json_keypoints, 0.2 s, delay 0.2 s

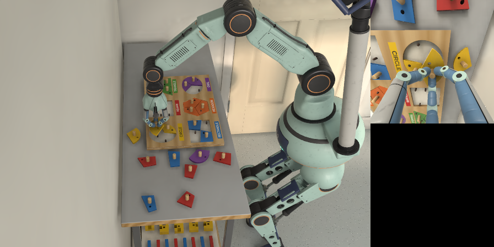R 537 -32 818, 0 -1 -100, 87 -50 0, 9, tips 0 -12 147, 11 6 146, -11 6 147. Base. Camera 549 1224 1952, -7 -74 -67, -100 9 1
{"arm": {"points": [537.7, -31.4, 937.9, 524.8, -25.1, 817.9, 549.6, -39.3, 817.9], "thumb": [0.0, -12.0, 146.5], "index": [10.9, 5.9, 146.5], "middle": [-10.9, 6.1, 146.5]}, "base": [0.0, 0.0, 0.000]}

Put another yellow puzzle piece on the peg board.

{"arm": {"points": [539.9, -27.2, 925.0, 530.9, -23.0, 804.9, 548.4, -32.6, 805.0], "thumb": [0.0, -7.2, 144.4], "index": [3.4, 2.0, 142.7], "middle": [-3.6, 2.4, 142.8]}, "base": [0.1, -0.2, 0.000]}
